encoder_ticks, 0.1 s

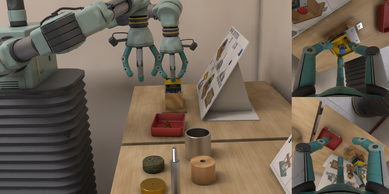R joints 110 38 -88 94 -120 129 99, 496 -205 183, 0 0 -100, -6 100 0, 69, tips 0 -43 146, 37 21 146, -37 22 147. L joints 106 3 -99 57 -109 111 -69, 586 -2 121, 1 0 -100, 6 -100 0, 48, tips 0 33 147, 28 -15 145, -27 -16 145. Torso joints 243. Base. Camera 639 -1348 471, -11 95 -30, 99 10 -5
3295,2480,1047,3121,688,3510,3171,69,0,-43,146,37,21,146,-37,22,147,3250,2079,919,2699,807,3315,1262,48,0,33,147,28,-15,145,-27,-16,145,243,0,0,2048

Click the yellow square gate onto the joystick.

3295,2478,1046,3118,688,3511,3169,70,0,-43,146,37,22,146,-37,22,147,3234,2083,918,2706,805,3302,1271,25,0,23,144,17,-9,142,-17,-10,143,242,0,0,2048
